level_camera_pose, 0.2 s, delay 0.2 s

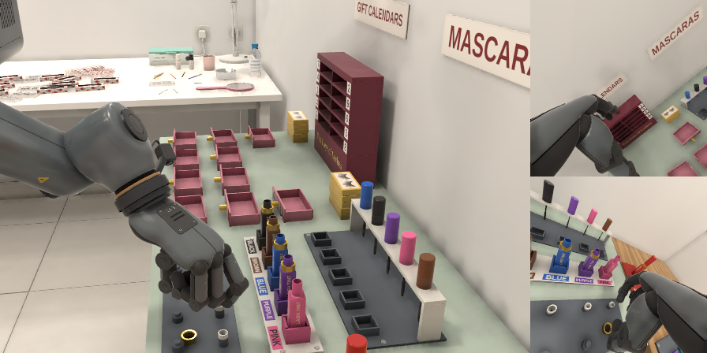R -79 397 541, -1 100 -2, 87 0 -50, 16, tips 17 24 107, 26 68 109, 6 44 75, -13 40 67. L -25 56 1043, 0 100 0, -99 0 -12, 96, tips 17 13 122, 29 -106 123, 6 -107 125, -18 -107 121. Base. Camera 448, 0 39 92, 100 0 0
R480599385499600498587500450016t500500500i500500500m500500500r500500500 L494514511500600500401500488096t500500500i500500500m500500500r500500500 B500500500

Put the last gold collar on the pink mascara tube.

R476609383500600500570500428015i499500500
